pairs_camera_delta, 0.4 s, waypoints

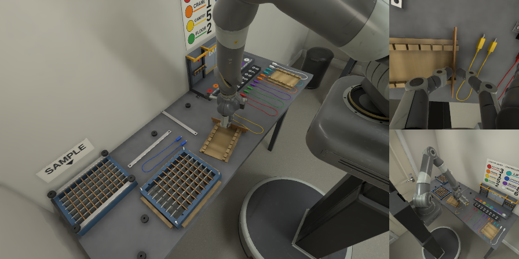R 155 -41 932, 15 52 84, 45 -79 41, 5, tips 0 -16 176, 30 124 157, 0 13 178, -30 125 157. Base. Camera 1556, -7 -64 -77

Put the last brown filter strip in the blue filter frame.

position x=+1 y=+7 z=+9 rotation rx=+0.0 ry=-0.1 rz=+0.1 grip=-1 thumb thumb_x=+0 thumb_y=+0 thumb_z=+0 index index_x=+0 index_y=+0 index_z=+0 middle middle_x=+0 middle_y=+0 middle_z=+0 ring ring_x=+0 ring_y=+1 ring_z=+0 | base forward=+0 left=+0 turn_left=+0.0
